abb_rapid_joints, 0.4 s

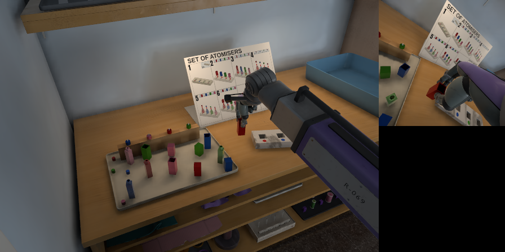R joints 15 102 72 -15 -69 25, 668 -198 939, 0 1 -100, 78 -63 0, 19, tips 14 31 122, 23 64 123, 6 65 122, -8 29 64, -17 31 56. Torso joints 522. Base. Camera 195 430 1466, 63 -52 -57, -66 -75 -5
MoveAbsJ [15.2,102.4,72.3,-14.6,-68.5,24.9], vmax, fine, tool0;
g_MoveTo 18.6;
Set_thumb [14.2,30.9,121.5];
Set_index [23.2,64.4,122.8];
Set_middle [6.1,64.5,122.5];
Set_ring [-8.1,28.6,64.3];
Set_little [-16.8,31.0,56.3];
Set_torso [522.2];
Set_base [0.0,0.0,0.0];

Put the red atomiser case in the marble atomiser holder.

MoveAbsJ [24.8,99.2,78.6,-9.9,-63.5,16.4], vmax, fine, tool0;
g_MoveTo 4.1;
Set_thumb [16.7,52.9,112.7];
Set_index [22.0,53.0,120.2];
Set_middle [5.3,53.3,118.6];
Set_ring [-7.9,29.2,63.3];
Set_little [-16.6,31.1,57.6];
Set_base [-0.2,0.0,0.0];
